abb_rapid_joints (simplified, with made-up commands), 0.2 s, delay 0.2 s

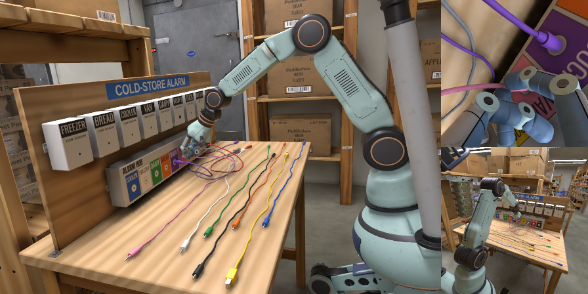R joints 1 13 99 4 21 -5, 615 -8 71, 57 1 -82, 82 2 57, 19, tips 0 27 100, 9 -9 137, -9 -9 137. Torso joints 81. Base. Camera 103 909 371, 37 -89 -26, -93 -36 -8
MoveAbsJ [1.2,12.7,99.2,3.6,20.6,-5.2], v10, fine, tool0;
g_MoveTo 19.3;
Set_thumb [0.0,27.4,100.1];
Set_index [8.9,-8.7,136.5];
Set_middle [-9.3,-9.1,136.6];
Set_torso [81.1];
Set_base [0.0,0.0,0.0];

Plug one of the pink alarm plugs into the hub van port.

MoveAbsJ [1.3,10.4,103.6,4.6,17.7,-6.2], v100, fine, tool0;
g_MoveTo 12.6;
Set_thumb [0.0,28.0,99.9];
Set_index [7.0,-3.3,137.5];
Set_middle [-6.2,-4.7,137.7];
Set_base [0.5,0.0,0.0];
